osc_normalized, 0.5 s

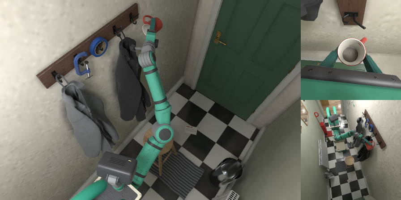R 837 392 1674, 83 55 -10, 16 -6 99, 79. Camera 81 -222 2482, 39 33 -86, 63 -77 -1

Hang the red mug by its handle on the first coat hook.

[0.004, 0.079, 0.111, -0.009, -0.050, 0.052, -0.07]
